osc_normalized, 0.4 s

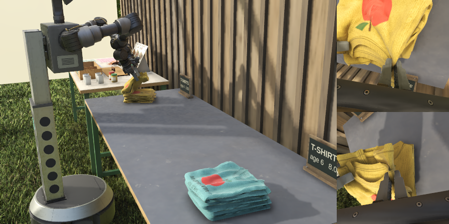R 517 -6 169, 53 11 -84, -26 -92 -29, 8. L 575 108 170, 26 -48 -84, 53 80 -29, 8. Base. Camera -309 -2330 673, 39 87 -29, 91 -42 -3

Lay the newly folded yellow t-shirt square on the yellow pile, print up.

[0.145, -0.066, -0.130, 0.056, 0.130, -0.001, 0.85, 0.152, -0.068, -0.130, 0.066, 0.130, -0.003, 0.86, 0.000, 0.000, 0.000]
